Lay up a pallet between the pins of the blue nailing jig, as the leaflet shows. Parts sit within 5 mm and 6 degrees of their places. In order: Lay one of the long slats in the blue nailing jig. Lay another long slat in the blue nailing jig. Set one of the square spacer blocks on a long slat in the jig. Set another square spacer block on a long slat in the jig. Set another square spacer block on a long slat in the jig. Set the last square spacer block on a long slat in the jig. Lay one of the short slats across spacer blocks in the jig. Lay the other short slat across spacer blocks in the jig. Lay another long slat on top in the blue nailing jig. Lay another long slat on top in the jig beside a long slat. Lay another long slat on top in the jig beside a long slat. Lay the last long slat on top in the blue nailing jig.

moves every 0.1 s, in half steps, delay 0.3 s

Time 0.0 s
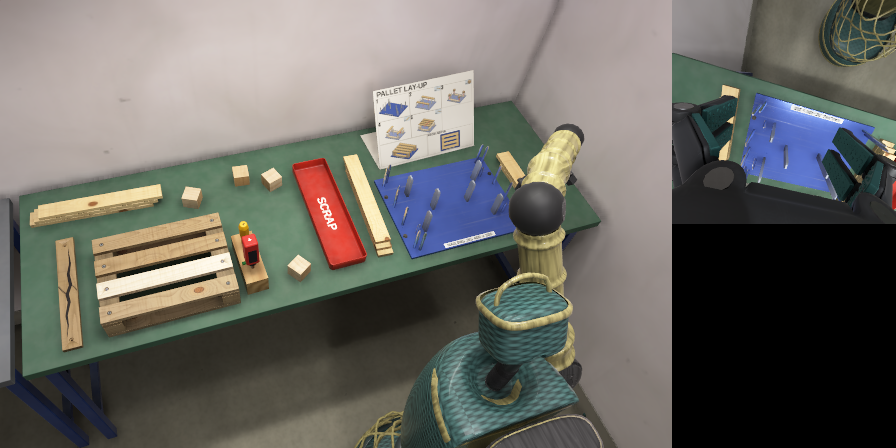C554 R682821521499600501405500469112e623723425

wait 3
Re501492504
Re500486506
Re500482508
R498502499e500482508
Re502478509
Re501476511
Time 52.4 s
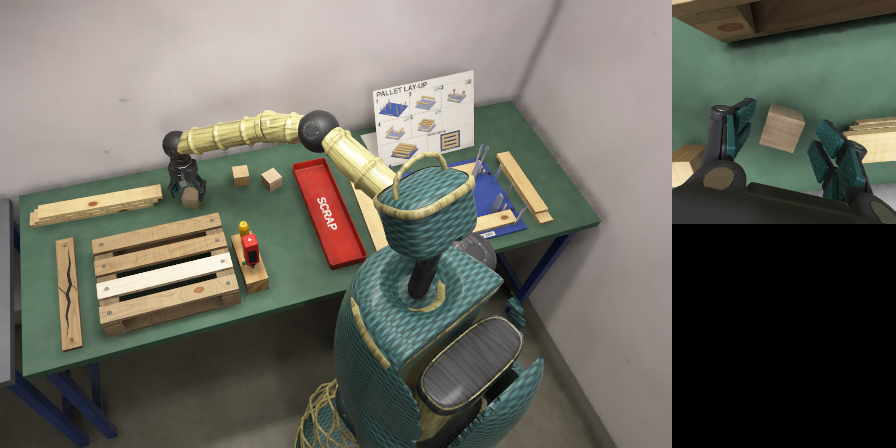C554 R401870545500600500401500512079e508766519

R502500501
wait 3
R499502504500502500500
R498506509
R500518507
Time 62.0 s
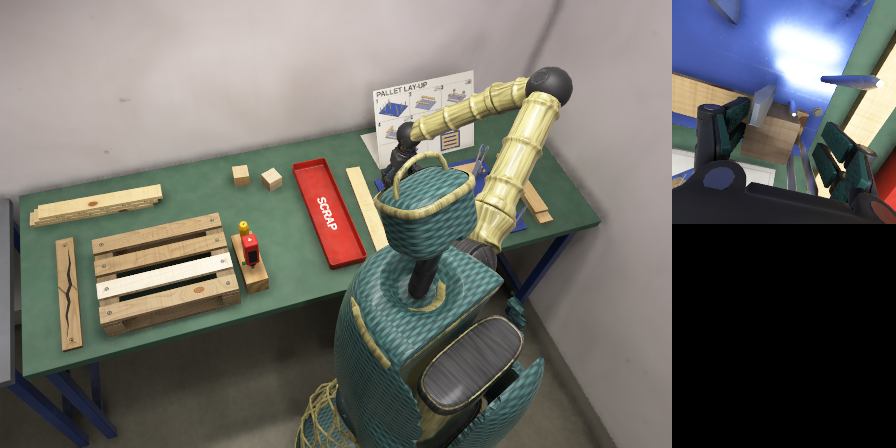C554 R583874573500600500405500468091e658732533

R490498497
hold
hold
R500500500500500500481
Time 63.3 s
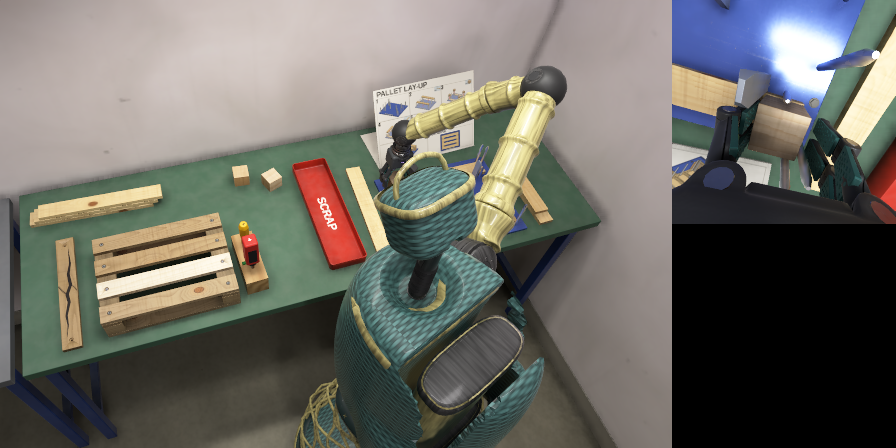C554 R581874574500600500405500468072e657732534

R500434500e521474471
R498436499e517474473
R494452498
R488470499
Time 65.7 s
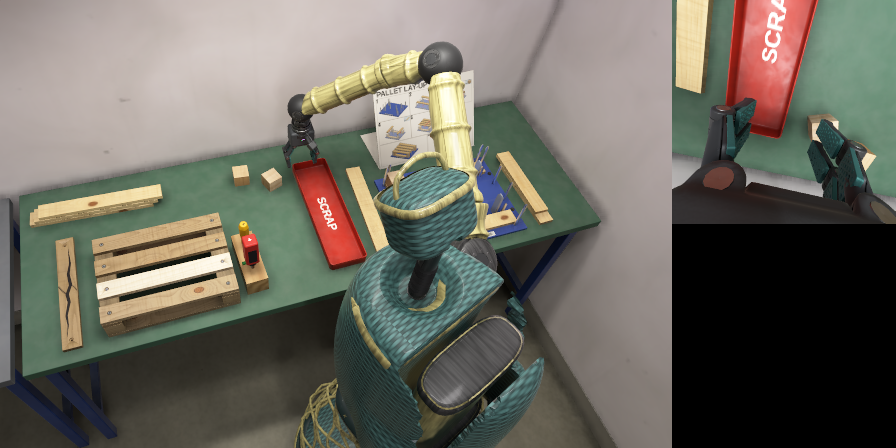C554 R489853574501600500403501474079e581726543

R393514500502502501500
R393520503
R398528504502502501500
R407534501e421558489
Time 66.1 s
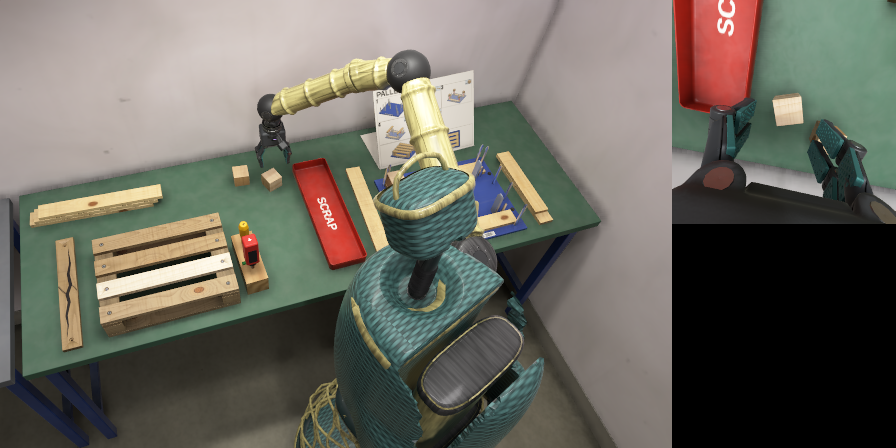C554 R466855574501600500403501476079e561733541

R427542501
R452546502
R474536501
R492524501
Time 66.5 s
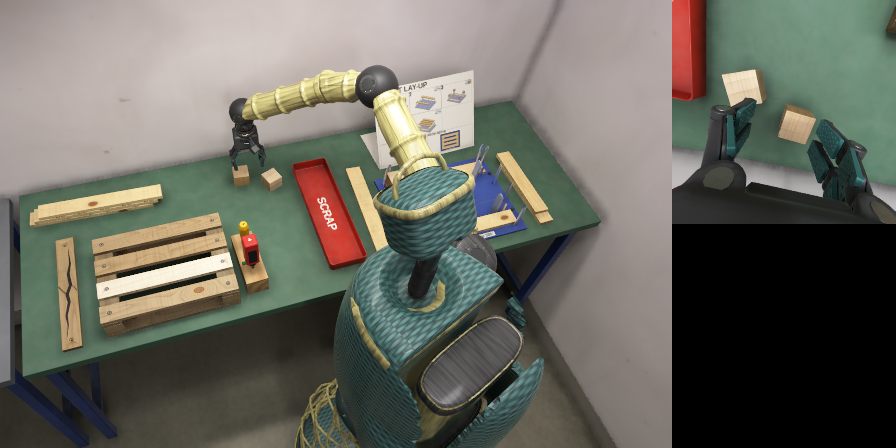C554 R445863574501600499403501476079e543746539

R499514502
R502510501
hold
R500502500
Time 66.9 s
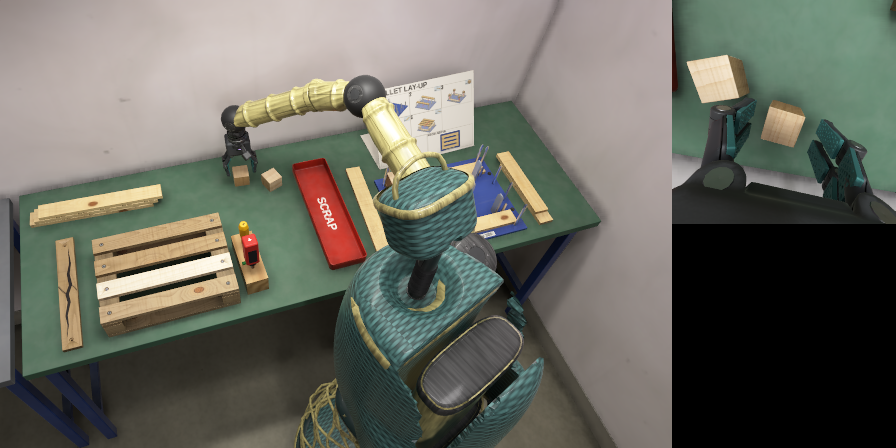C554 R442869575500600500403500477079e539751538

hold
hold
hold
R500508497500502500500
R498518496
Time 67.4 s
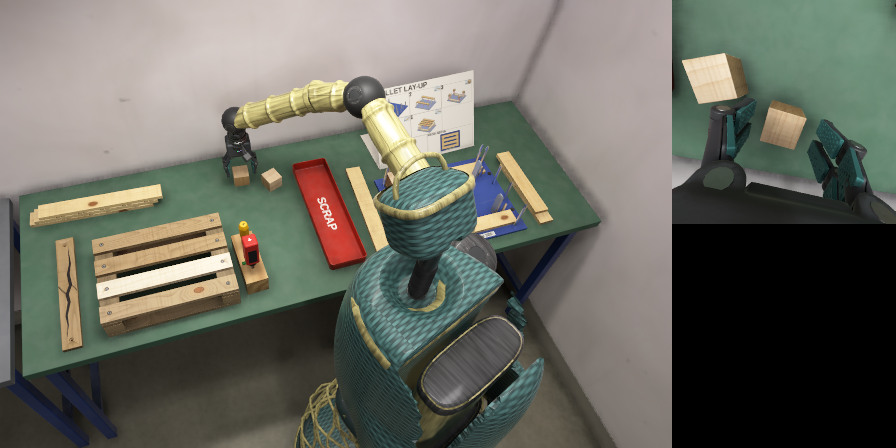C554 R442870575500600500403500476079e538751538

R497530498
R498534499
R500532500e501524506
R502522501e502520507
R502510501e502510504
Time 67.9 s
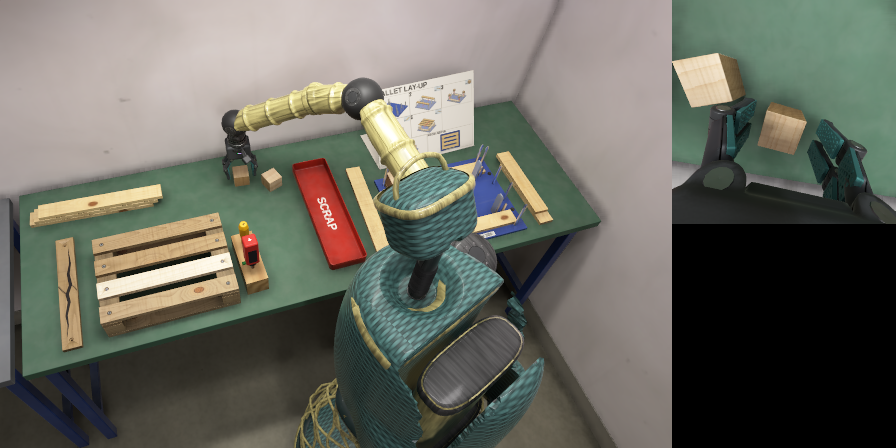C554 R442875574500600500403500477079e536755538

hold
R500500497
R500500497500500500464
hold
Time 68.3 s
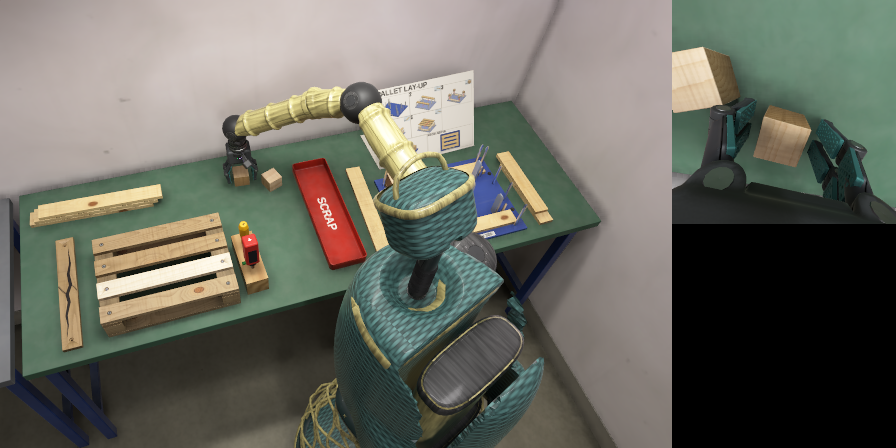C554 R442879575500600500403500477079e537757539

hold
hold
R500500500
hold
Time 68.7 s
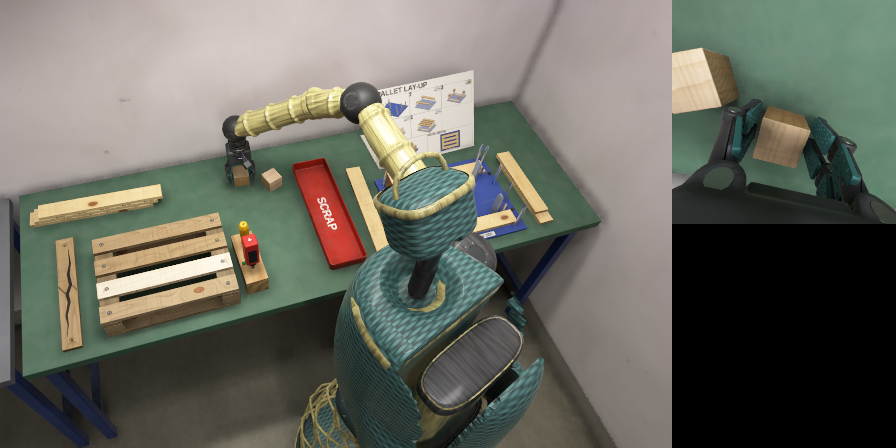C554 R442879574500600500403500477055e537757539

hold
R500490500
R500478500
R503458500
R507440500
R520424503500496500500
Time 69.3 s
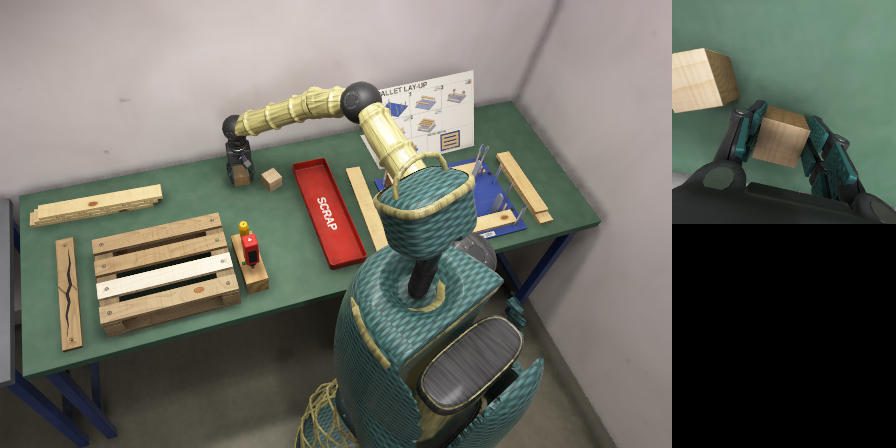C554 R442877575500600500403500477054e537756539

R539418504500490500500
R563422509499486502500e574440515
R579432511497484500500e586448519
R591446515498482499500e591454518
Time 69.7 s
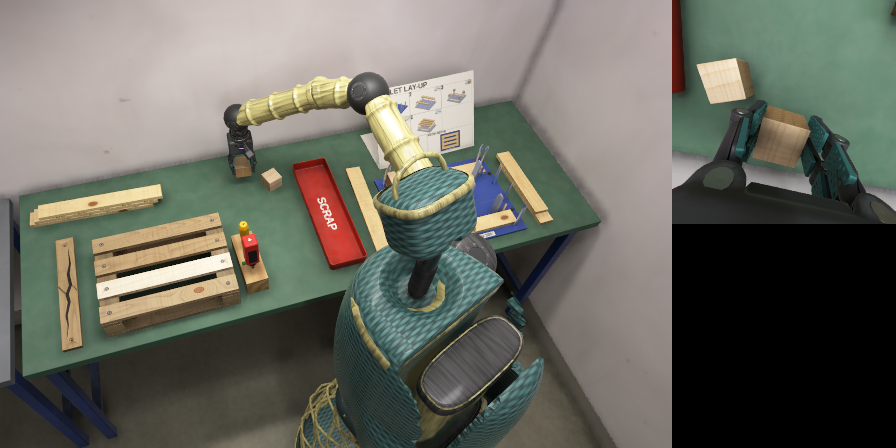C554 R446862575500600501403500474054e544744539

R597458514498482499500e593460516
R599468514498482499500e595468516
R602476513498482499500e595474513
R604482514500480497500e594478510
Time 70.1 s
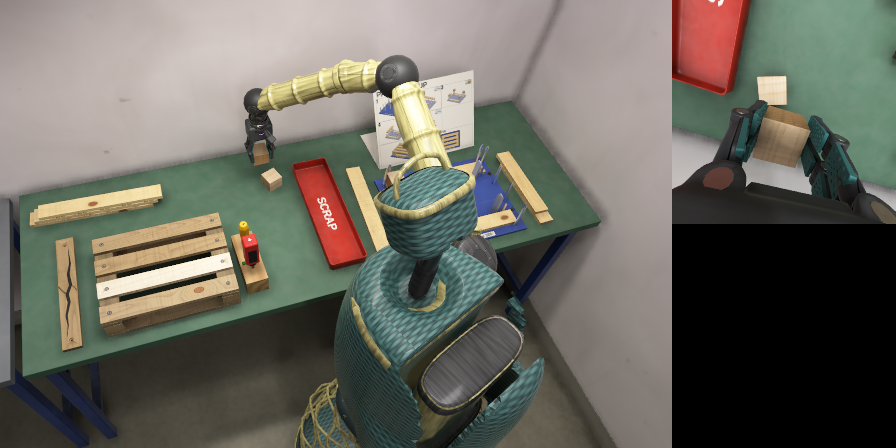C554 R465850578499600500408499461054e564733542

R607486514500480497500e597484510
R607492514498482499500e598490508
R604494514498482499500e596494504
R604496514500484500500e593498502
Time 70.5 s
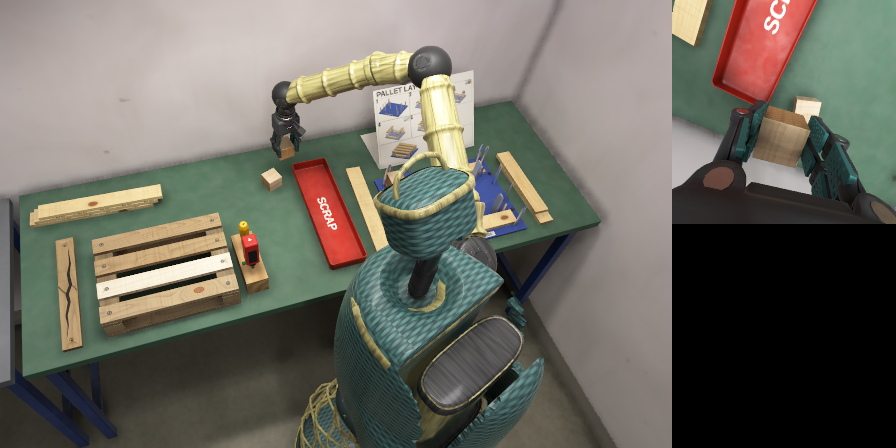C554 R488846582500600500414500448054e585728545

R598498512501486498500e591498498
R584498510500490497500e577502497
R566498509
R544500505498498499500
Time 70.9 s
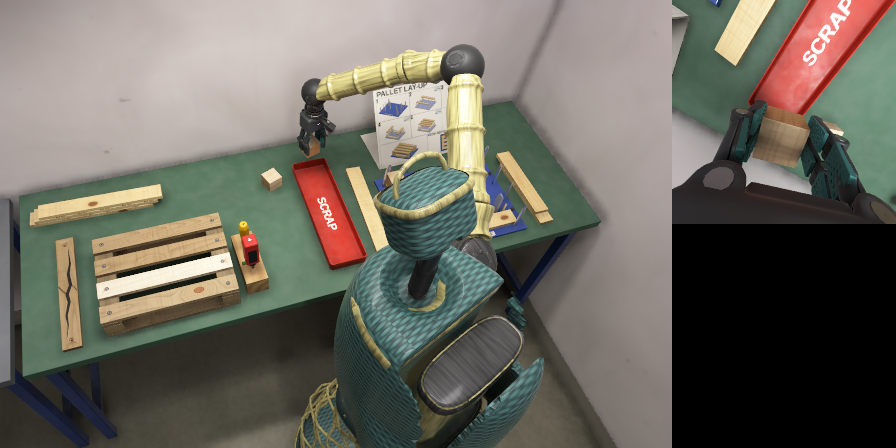C554 R510845585499600500421499439054e607727545

R526500502
R512498501
hold
hold
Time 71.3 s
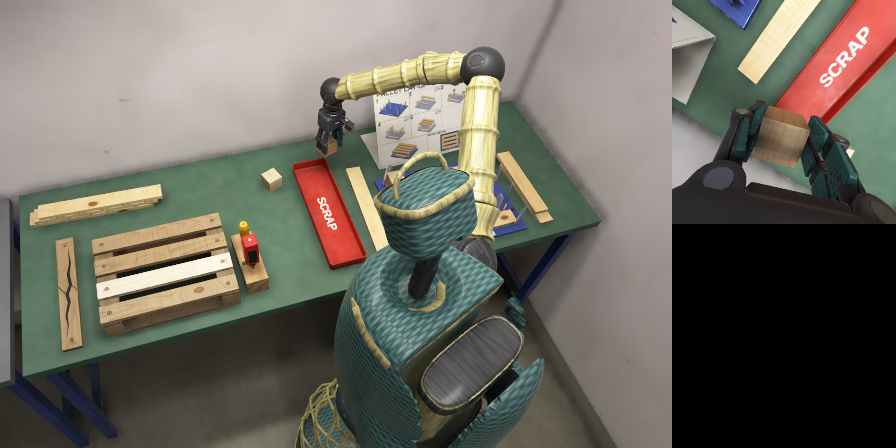C554 R521845586500600499423499437054e616728545

hold
hold
hold
hold
hold
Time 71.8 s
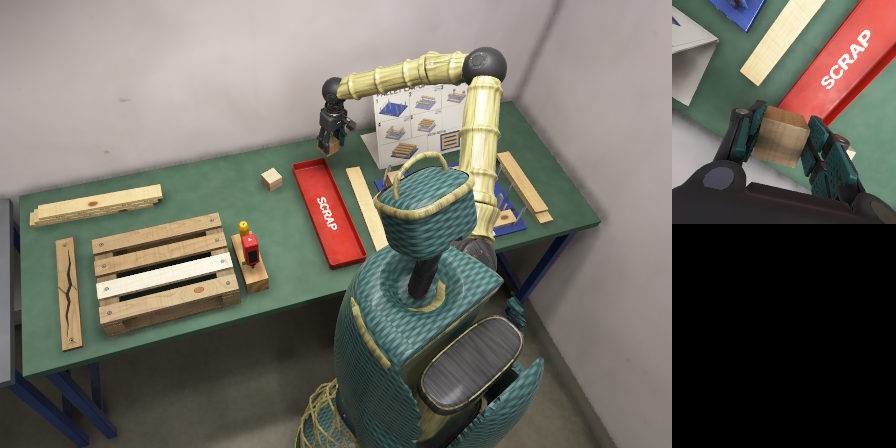C554 R521845587500600499423500437054e616728545

B500500497
B500500486
R500498497 B500500472
R504498498502500501500 B500500458
R506498499 B500500446
B500500436
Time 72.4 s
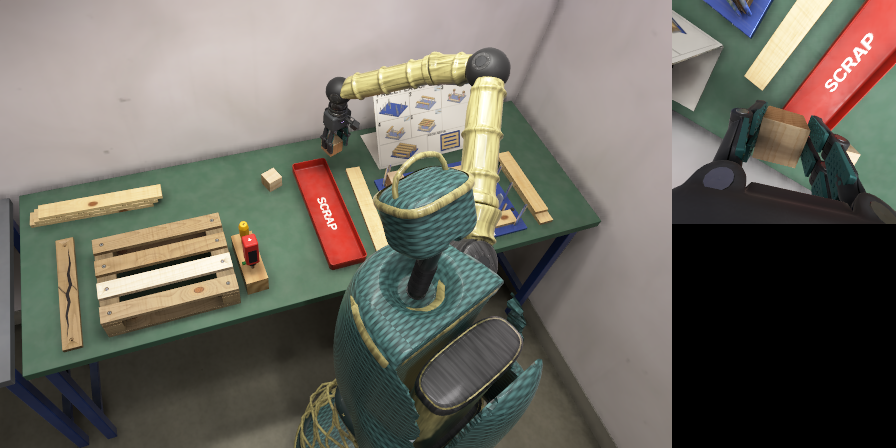C554 R530845588500600499420500440054e623727543

R503498499 B500500431
B500500428
B500500427
B500500431
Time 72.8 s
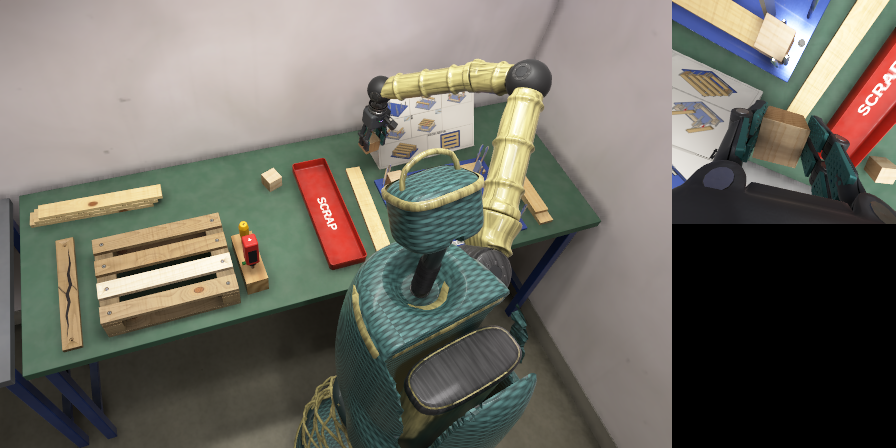C554 R569845592500600500410500455054e652727530

B500500439
B500500448
R494498499 B500500461
B500500475
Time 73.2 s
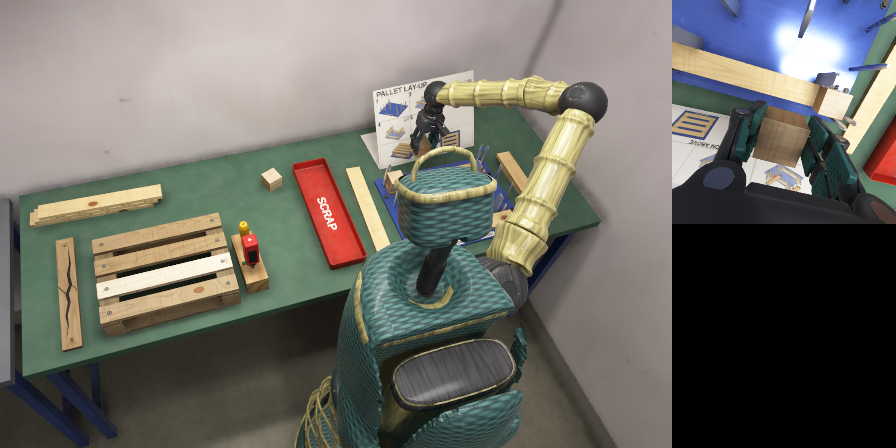C554 R612845588499600500403499475054e681727510

R494500501 B500500489
R494500501
hold
R498498500
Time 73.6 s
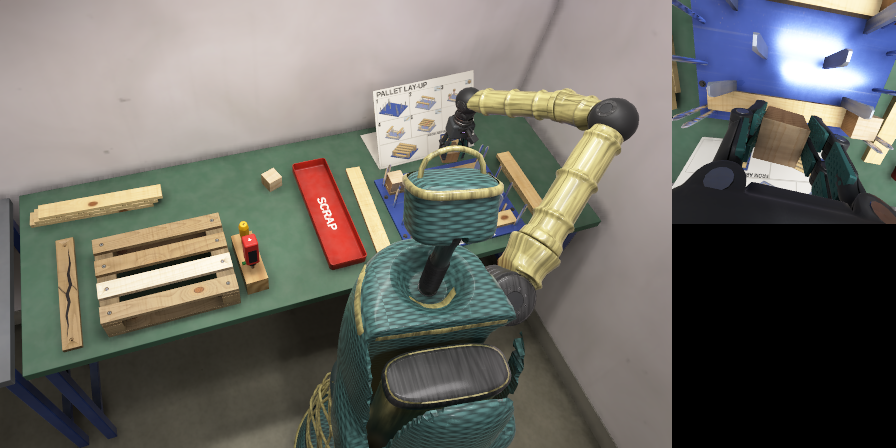C554 R629845583499600500401500483054e691727500

hold
hold
hold
R506498503
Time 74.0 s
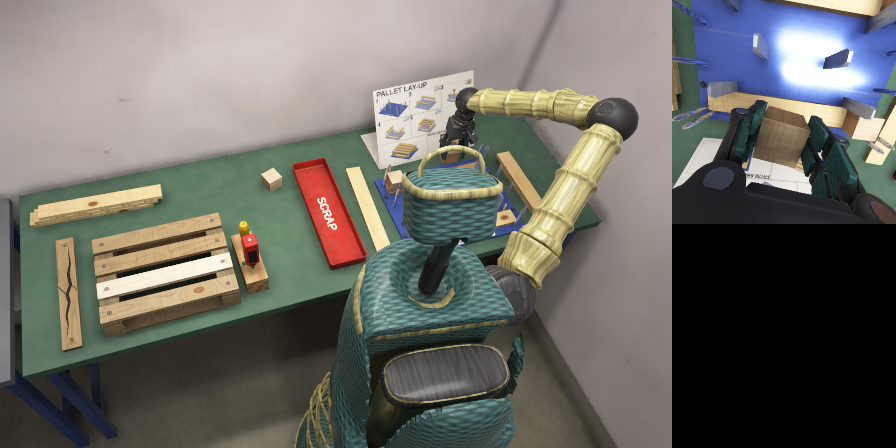C554 R628845584500600500401500483054e690727500

R516498504
R531498510500498500500
R546498518500494500500
R564496524500490500500e532522488
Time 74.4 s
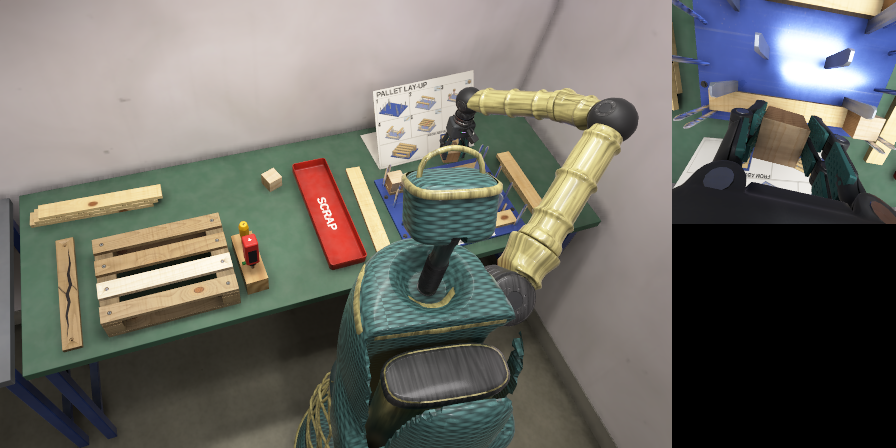C554 R630845584500600500402500483054e691727500

R577496528500488498500e536526486
R583496530500488498500e534526486
R579496530500488500500
R568496524500490500500
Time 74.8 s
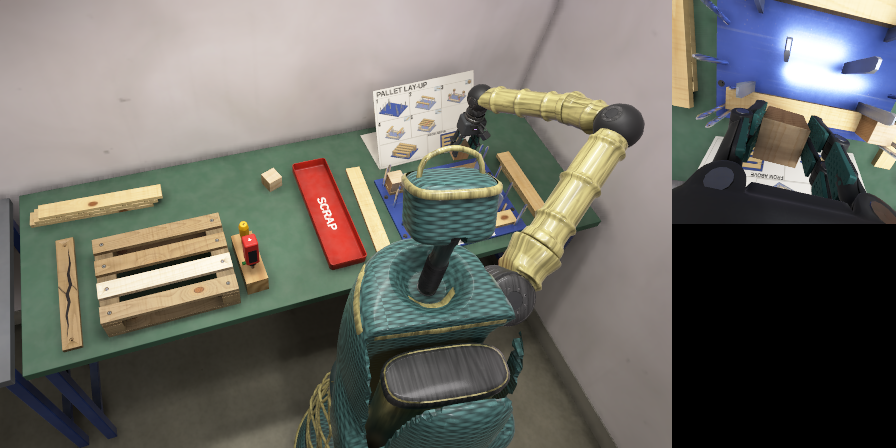C554 R643844589500600500403500476054e697732498

R554496519500494498500
R537496511500496498500
R519498506
R508500503
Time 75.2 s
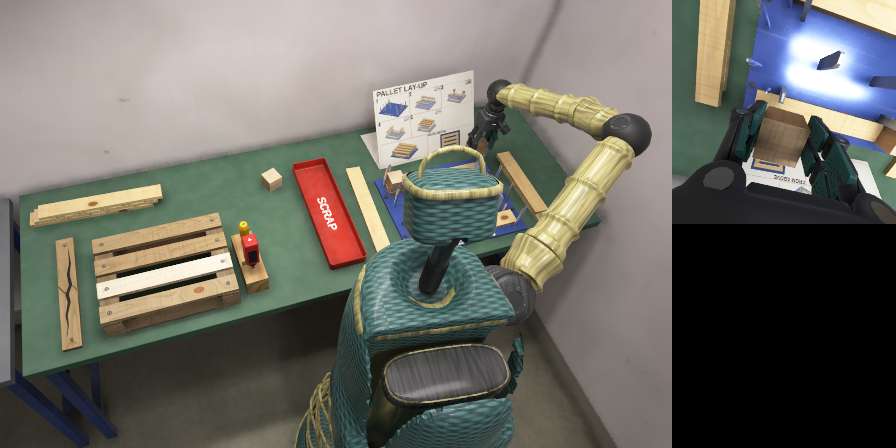C554 R658844595500600499405500469054e702736496

R502504502
R498504500
hold
hold
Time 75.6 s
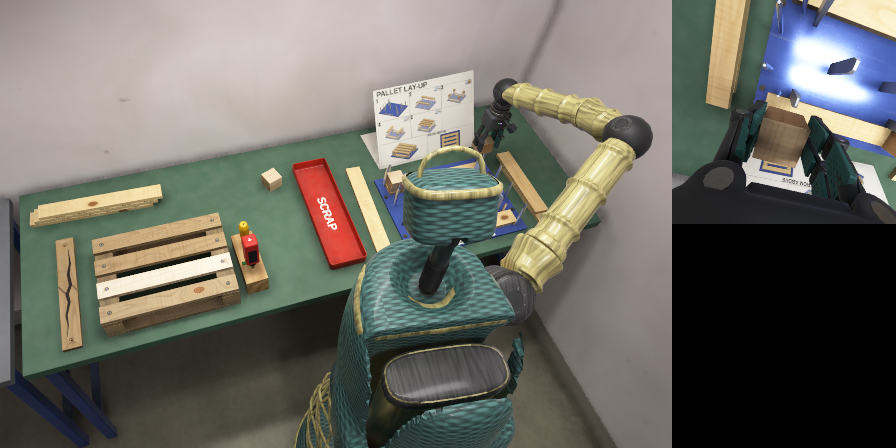C554 R661844596500600500405500468054e703737496

R496498500
hold
hold
R498508502e504510502
R496518501502500500500
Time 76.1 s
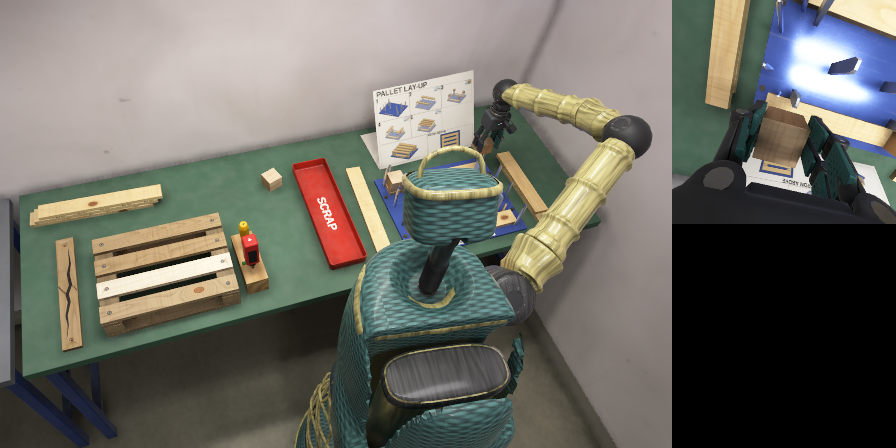C554 R661845596500600500405500468054e703737496

R498530502
R498538500
R498546498
R498552498
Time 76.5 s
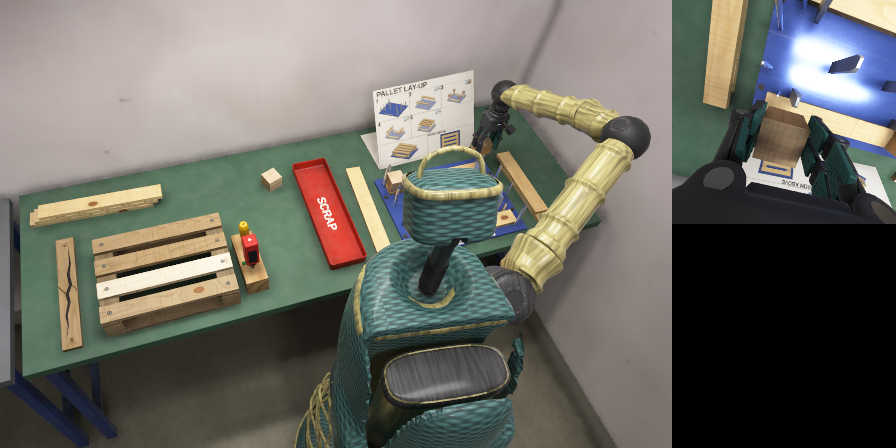C554 R661848597500600500405500468054e703739497

R500558500e498530518
R500562500e498534518
R500556498
R498546498
